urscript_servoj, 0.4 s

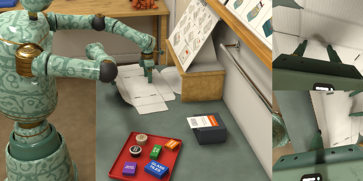R joints 94 15 -98 117 86 -98 40, 439 18 54, 37 14 -92, 92 7 38, 0. L joints 98 9 -105 51 123 -89 73, 636 103 15, 1 0 -100, 9 -100 0, 68. Torso joints 243. Base. Camera 337 -1616 933, 12 86 -50, 99 -15 -3
servoj([1.6452, 0.2703, -1.7031, 2.0462, 1.4989, -1.7173, 0.6937]) # right
rq_move(255) # right
servoj([1.7086, 0.1644, -1.8306, 0.8847, 2.1407, -1.5558, 1.2690]) # left
rq_move(98) # left
set_torso([0.243])
set_base([0.000, 0.000, 0.0000])

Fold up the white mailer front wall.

servoj([1.5594, 0.4138, -1.5562, 1.9712, 1.3856, -1.4397, 0.3203]) # right
servoj([1.6867, 0.1614, -1.8309, 0.8724, 2.1340, -1.5389, 1.2503]) # left
rq_move(97) # left
set_torso([0.242])
set_base([0.000, 0.000, -0.0001])
